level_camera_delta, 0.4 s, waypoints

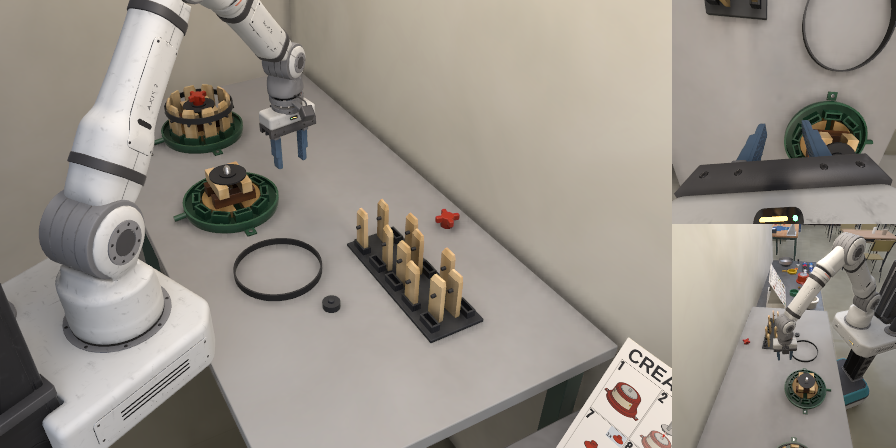R -116 755 1252, -1 100 0, -80 -1 -59, 50. Base. Camera 896, -1 60 80, 100 2 0

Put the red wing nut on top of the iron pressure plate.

R655511472500480500500 B500500500
